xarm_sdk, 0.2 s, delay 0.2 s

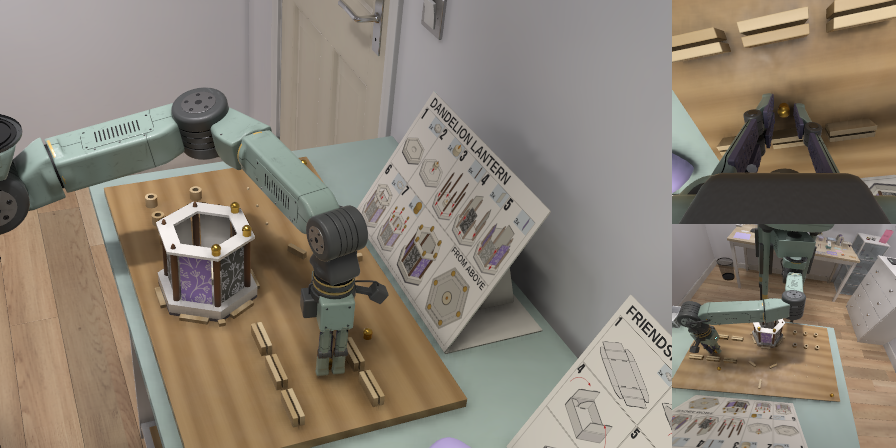R 563 -469 41, 0 0 -100, 46 89 0, 26. Base. Camera -122 -1272 1054, 53 62 -58, 78 -62 5
arm.set_servo_cartesian([563.5, -469.3, 40.8, 179.8, -0.2, 152.7])
arm.set_gripper_position(181)
base.move(0.0, 0.0, 0.0)

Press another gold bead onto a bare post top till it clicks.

arm.set_servo_cartesian([563.5, -469.2, 39.9, 179.9, -0.1, 152.7])
arm.set_gripper_position(90)
